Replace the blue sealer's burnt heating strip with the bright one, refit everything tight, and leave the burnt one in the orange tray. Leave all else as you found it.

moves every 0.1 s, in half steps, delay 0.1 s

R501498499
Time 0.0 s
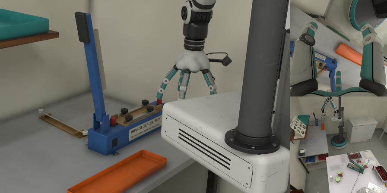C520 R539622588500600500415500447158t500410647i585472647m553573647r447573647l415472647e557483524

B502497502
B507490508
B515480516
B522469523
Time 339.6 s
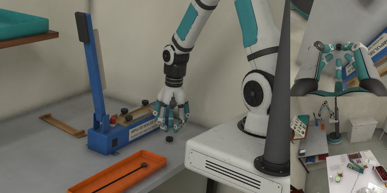C520 R529664629500600500446500584035t500474646i524492646m516521646r485521646l476492646e562520576

R500550500t500505500i496502500m497497500r503496500l504501500
R500540500t500508500i493503500m495494500r505493500l507502500
R501522499t500508500i493503500m495494500
Rt500504498i494502497m496495497r504495497l505502497
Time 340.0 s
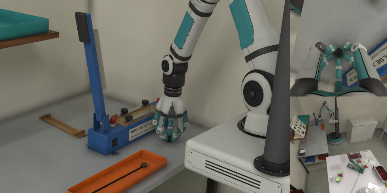C520 R529673629500600500446500584028t500478646i521493646m513518647r487518647l479493646e558525583

Rt500508495i488504493m492489493r508489493l511504494
Rt500513492i481506488m489484488r512483488l518506489
hold
R503496500500496500500
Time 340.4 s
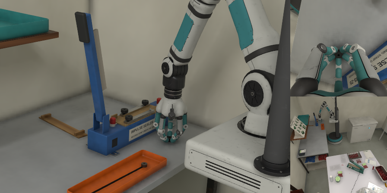C520 R529674629500600500446500584019t500482645i517494645m510514645r489514646l483495645e558525583

R503476500500476500500m489486490
R501454501500450500500i483507490l516504491
R499444501500424500500
R497446503500404500500
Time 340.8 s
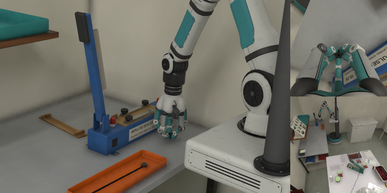C520 R529669629500600500432500573019t500483645i517494645m510514645r489514645l484495645e560523580

R493450507500396500500
R491452510500396500500
R487452515500396500500
R484456518500394500500i483508490r513486489
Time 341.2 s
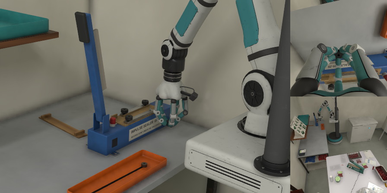C520 R527658631500600500400500509019t500483645i517494645m510514645r489514645l483495645e564519574

R480460522500394500500
R476466524500394500500
R472472529500396500500
R471478533500396500500
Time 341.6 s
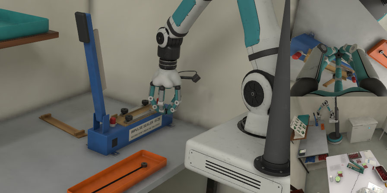C520 R523650636500600500423500436019t500483645i517494645m510514645r489514645l484495645e564518573

R470482534500396500500
R470486534501394501500
R468490533501394501500
R469494532501402501500
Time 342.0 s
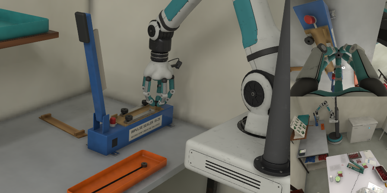C520 R516646643500600500490500400019t500483645i517494645m510514645r489514645l484495645e561521576

R481496521500438500500
hold
R501498499501496501500
R501498499501500501500
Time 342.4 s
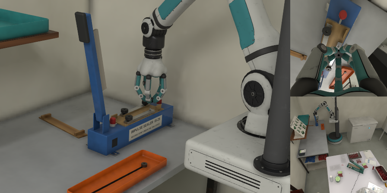C520 R511645648501600500536499407019t500483645i517494645m510514645r489514645l484495645e558523579

R501500499
R503508500i483508489r514486489l516503491
R501518501
R501524501
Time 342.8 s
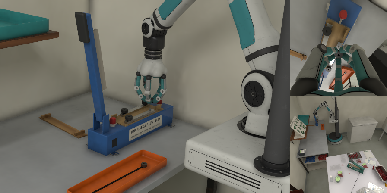C520 R511646647500600500537500407019t500483645i517494645m510514645r489514645l484494645e558523580

R501524501
R503518500
R501512499
R501512499
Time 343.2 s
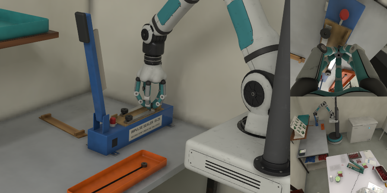C520 R511651648500600500536500407019t500483645i517494645m510514645r489514646l484494645e557525582

R501512499
hold
hold
R501502499500544500500t500510494i484508490m491487491r513487489l514503492
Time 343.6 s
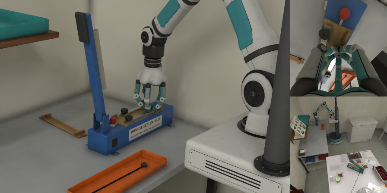C520 R511653648500600500536500407019t500483645i517494645m510514645r489514645l484494645e556526583

R501502499500586500500t500509495i486508491m492488492r512488490l513502493
R501502499500604500500i487508492m492489493r511489491l512501494
R503502500500606500500t500509496r510489492
R503502500500608500500t500508496i487507492m492490493
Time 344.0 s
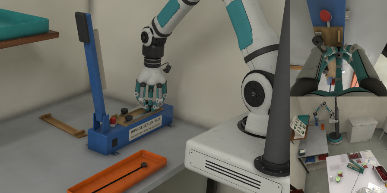C520 R511653648500600500488500401019t500482645i518494645m511514645r490514645l484494645e556526583

R501502499500608500500l511501495
R501500499500606500500m492490494r510490493
R501500499500606500500
R501500499500608500500
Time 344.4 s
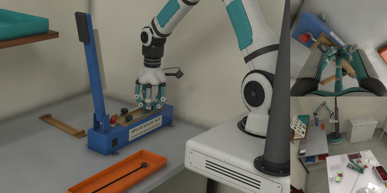C520 R511653648501600500422501438019t500482645i518494645m511514645r490515645l483494645e556526583

R501500499501608501500
R501500499501606501500
R501500499500606500500
R501500499500608500500
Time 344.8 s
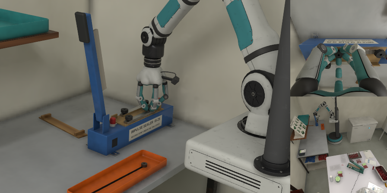C520 R511653648500600500401500511019t500482645i518494645m511514645r490515646l483494645e556526583

R501500499500608500500
R501500499500606500500
R501500499499606501500
R501500499501606501500
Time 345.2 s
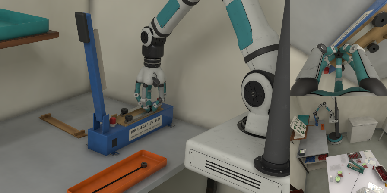C520 R511653648501600500438501578019t500482645i518494645m511514645r490515646l483494645e556526583

R501500499500606500500i488507493m493491494r509489492
R501500499500606500500
R501498499500606500500
R501498499501606501500
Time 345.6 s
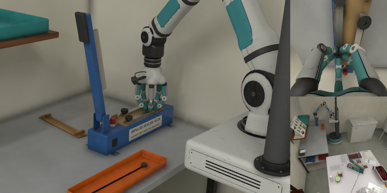C520 R511653648501600500511500599019t500482645i518494645m510514645r489514645l483494645e556526583

R501498499501606501500
R501498499500606500500
R501498499499606501500
R501498499501606501500
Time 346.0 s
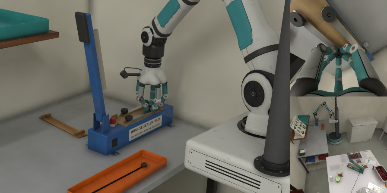C520 R511653648500600500578500563019t500482645i518495645m511514646r489515646l483494645e556526583

R501498499500604500500
R501498499500604500500
R501498499500606500500t500504498i493504496m496494497r506494496l506501497
R501498499500606500500t500501500i499500500m499499500r501499500l501500500
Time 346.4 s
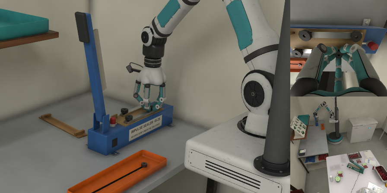C520 R511653648500600500600500490019t500482645i518495645m511514646r489514645l484494645e556526583

R501498499500596500500t500499500i501500500m500501500r499500500l499500500
R501498499500558500500r499500500
R501498499500520500500t500499499i501501499m500501499r499501499l499499499
hold
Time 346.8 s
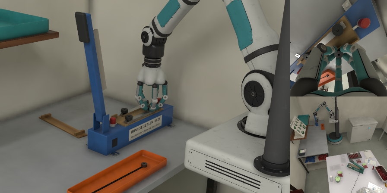C520 R511653648500600500574500433023t500481646i520493646m512515646r488516646l482494646e556526583

Rt500496500i503500500m502504500r498503500l496498500
R503498500501496501500i504499500m502504500
R503498500501466501500i503499500m502502500
R503498500500424500500t500498500m501502500r498502500
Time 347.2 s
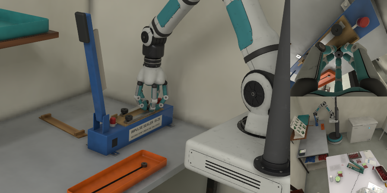C520 R511653648500600500574500433028t500477645i522493646m513518646r487518646l479493645e556526582

R501500499500400500500t500498501i501499501m501502501r498502501l498500501
R500500500500396500500r499502501l498500501
R501498499500394500500
R503498500500394500500t500499500m501501500l498499501
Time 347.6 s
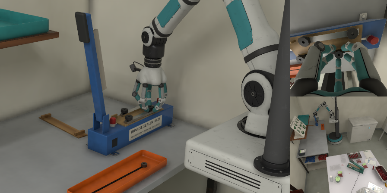C520 R511653648500600500600500491034t500475646i524492646m514520646r485520646l477493646e556526583

R503498500500394500500
R503498500500394500500
R501498499500394500500
R501498499500396500500r499501500
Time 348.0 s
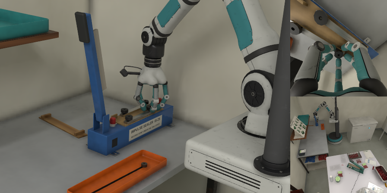C520 R511653648500600500577500564035t500474646i524492647m515521646r485520647l475492647e556526583

R501498499500396500500
R501498501500394500500
R501498501500394500500
R501500499500394500500
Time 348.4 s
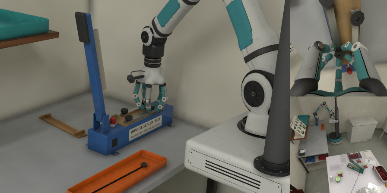C520 R511653648500600500510500600036t500474646i524492647m515521646r485521647l475492647e556526583

R501500499500394500500
R501498499500394500500
R503498500500396500500
R503498500500396500500
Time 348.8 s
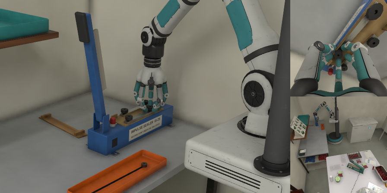C520 R511653648500600500437500577036t500474646i524492647m515521646r484521647l475492647e556526583

R503498500500394500500
R501498499500394500500
R501498499500394500500
R501498499500394500500
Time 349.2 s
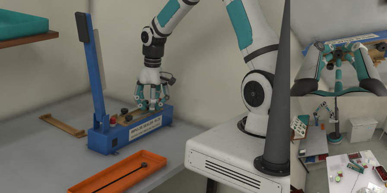C520 R511653648500600500401500511036t500474646i524492647m515521646r484521647l475492647e556526583

R501498499500396500500i499500500r501499500l501501500
R503498500501396501500t500504500i496501500m498497500r503496500l504502500
R503498500501394501500t500507500i493502500m496494500r505493500l508503500
R503498500500394500500t500510500i495502500m494492500r503496500l505502500
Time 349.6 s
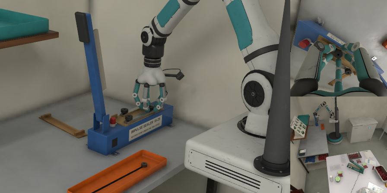C520 R511653648500600500422500438035t500475646i523492647m515521646r485520647l476492647e556526582

R501500499500394500500t500505500i495502500m497496500r504495500l506502500
R501500499500420500500t500499500i495502500m497496500r503496500l505501500
R501498499500498500500t500504497i495501497m498496497r503495497l505502497
R501500499500570500500t500508496i490503494m495491494r506492494l510504494
